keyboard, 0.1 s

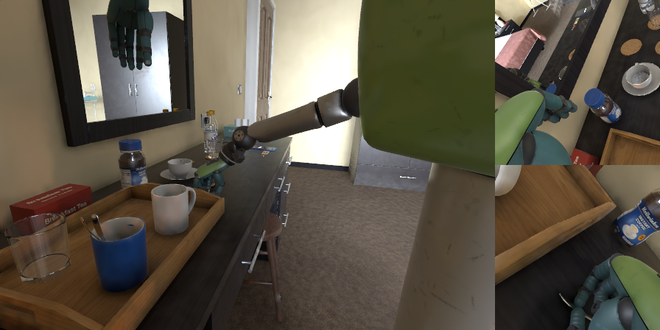R -118 326 731, -4 100 6, -100 -4 -8, 0, tips 18 38 104, 19 54 108, 7 44 65, -10 41 58, -22 41 52. L -233 -54 594, 0 100 0, 54 0 -84, 96, tips 15 12 123, 21 -106 124, 4 -106 125, -13 -107 122, -28 -104 102. Camera 324, 1 28 96, 100 -3 0

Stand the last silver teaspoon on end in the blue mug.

R> a1 r6 s3 k3 index 0 -1 -1
